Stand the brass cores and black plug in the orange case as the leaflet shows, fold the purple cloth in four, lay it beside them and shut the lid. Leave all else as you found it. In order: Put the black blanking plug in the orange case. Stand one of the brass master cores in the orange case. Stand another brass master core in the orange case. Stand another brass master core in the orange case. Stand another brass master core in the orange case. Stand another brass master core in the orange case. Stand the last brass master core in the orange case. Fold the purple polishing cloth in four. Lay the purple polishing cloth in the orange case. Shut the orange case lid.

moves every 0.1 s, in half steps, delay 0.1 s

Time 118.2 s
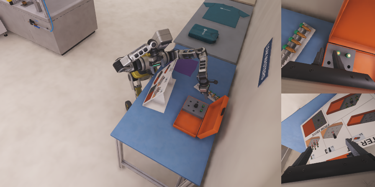C552 R550738501531590471568500573110e474722492 L655777471534591478458494409030e648732555

L522492569510464547500
L523498564507464546500
L524504561502464547500
L526510557498462544500
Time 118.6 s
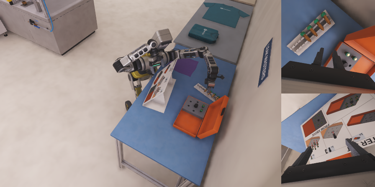C552 R550738501531590471568500573110e474723492 L661776486504599487488488401030e656736564

L526514553496462544500
L526518550493462543500
L528520549490460543500
L527520547487460542500
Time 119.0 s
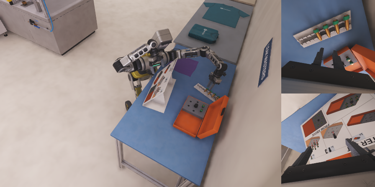C552 R550738501531590471568500573110e474723492 L667780497476595478523484404030e665745578

L527520547483460540500
L527520547480460538500
L526524545478460536500
L523526542481464532500
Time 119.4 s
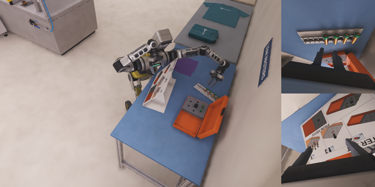C552 R550738501531590471568500573110e474723492 L672785508460580455556483419030e669757598

L515532526487478521500
L507536510494492506500
L501524502
L500508500500500500500
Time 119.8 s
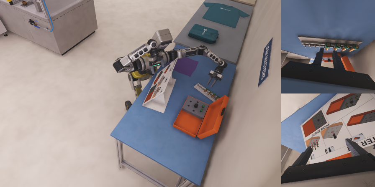C552 R550738501531590471568500573110e474722492 L674791511458573446566483426030e669763606

hold
L500500500
L500502500
L496520493
L490538485
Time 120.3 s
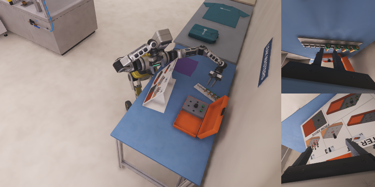C552 R550738501531590471568500573110e474722492 L674792511458573446566483426030e669763606

L492538484
L495528489
L497516495
L498508497498500501470
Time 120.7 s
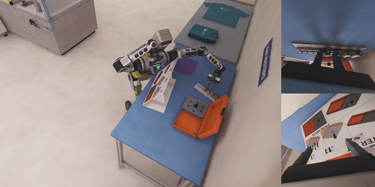C552 R550738501531590471568500573110e474722492 L673799508458573446566484426030e669764605

hold
hold
hold
L500498500
L500480500
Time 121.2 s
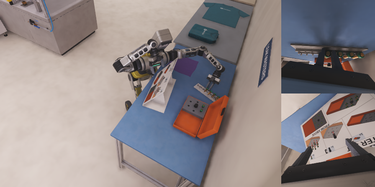C552 R550738501531590471568500573110e474722492 L672800508458573446566483426021e669764605

L498460497503504498500e499480488
L484452480510516486500e500458457
L470452462517530474500
L462460454521536467500
